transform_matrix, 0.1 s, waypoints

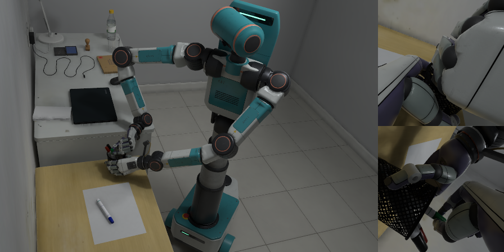R 397 -381 133, 80 -57 -20, 58 81 0, 0, tips 16 43 120, 15 67 122, 7 33 71, -8 29 64, -17 31 57. L 375 -378 56, -37 -79 -50, -91 42 0, 78, tips 15 -4 123, 21 -100 120, 4 -93 123, -12 -92 119, -28 -92 103. Camera 1488 369 1267, -76 -28 -59, -44 89 13
right matrix: -0.159 0.582 0.798 0.397 0.118 0.813 -0.570 -0.381 -0.980 0.004 -0.198 0.133; gripper: 0.000; thumb: 0.016 0.043 0.120; index: 0.015 0.067 0.122; middle: 0.007 0.033 0.071; ring: -0.008 0.029 0.064; little: -0.017 0.031 0.057
left matrix: -0.210 -0.906 -0.368 0.375 -0.450 0.424 -0.786 -0.378 0.868 0.001 -0.497 0.056; gripper: 0.078; thumb: 0.015 -0.004 0.123; index: 0.021 -0.100 0.120; middle: 0.004 -0.093 0.123; ring: -0.012 -0.092 0.119; little: -0.028 -0.092 0.103

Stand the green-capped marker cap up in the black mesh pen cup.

right matrix: -0.158 0.582 0.798 0.397 0.118 0.813 -0.570 -0.381 -0.980 0.004 -0.198 0.133; thumb: 0.016 0.051 0.117; index: 0.016 0.060 0.121; ring: -0.008 0.028 0.064
left matrix: -0.210 -0.907 -0.364 0.376 -0.454 0.420 -0.785 -0.379 0.866 0.000 -0.501 0.056; gripper: 0.063; thumb: 0.015 -0.022 0.121; index: 0.022 -0.096 0.121; middle: 0.004 -0.082 0.123; ring: -0.012 -0.090 0.119
